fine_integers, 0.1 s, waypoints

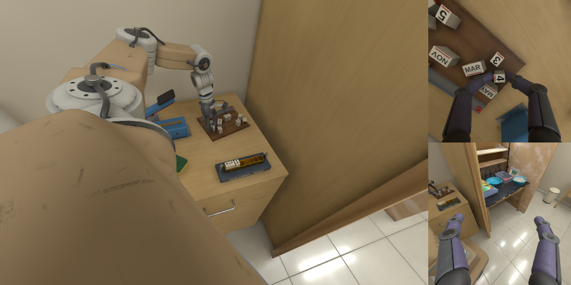R 221 -379 445, 76 48 -44, 53 -85 0, 126, tips 0 -74 146, 0 74 147. L 350 545 40, 11 -14 -98, -78 -63 0, 20, tips 0 18 146, 0 -19 147. Base. Head 58 50. Camera 57 66 591, 34 55 -76, 85 -53 0
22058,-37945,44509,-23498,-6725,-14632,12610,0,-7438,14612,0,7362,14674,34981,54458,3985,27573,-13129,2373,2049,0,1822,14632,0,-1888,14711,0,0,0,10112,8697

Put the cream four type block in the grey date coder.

22056,-37938,44510,-23488,-6723,-14646,12610,0,-7436,14613,0,7360,14675,35036,54395,3821,27654,-13019,2421,210,0,1521,14628,0,-1525,14703,1,27,-9,9930,8664
